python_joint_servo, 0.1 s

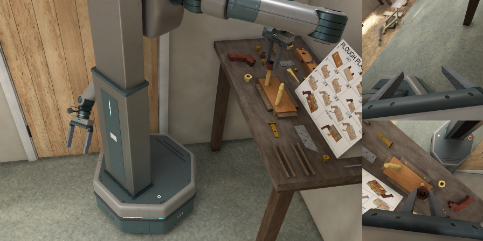R joints 89 72 -110 130 -104 74 -116, 421 -379 939, 0 0 -100, 9 100 0, 36. L joints -5 -6 127 36 127 42 101, -256 251 392, -56 -31 -77, -17 95 -26, 128. Torso joints 795. Base. Camera -848 -1064 1845, 53 51 -67, 71 -70 3
right.servo_j([1.559, 1.265, -1.923, 2.265, -1.812, 1.293, -2.022])
right.gripper.move(0.036)
left.servo_j([-0.081, -0.098, 2.220, 0.632, 2.222, 0.728, 1.759])
left.gripper.move(0.128)
torso.move(0.795)
base.move(0.000, 0.000, 0.000)

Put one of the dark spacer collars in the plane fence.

right.servo_j([1.490, 1.242, -1.949, 2.232, -1.884, 1.230, -2.007])
right.gripper.move(0.000)
